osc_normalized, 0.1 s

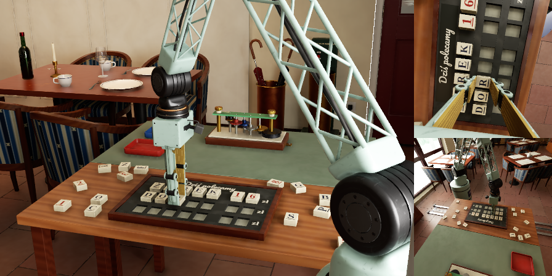R 583 -418 46, 0 0 -100, 0 100 0, 43. Base. Camera 79 854 690, 29 -90 -33, -95 -30 -2

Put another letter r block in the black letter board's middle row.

[0.000, 0.000, 0.002, 0.000, -0.003, 0.001, 0.36, 0.000, 0.000, 0.000]
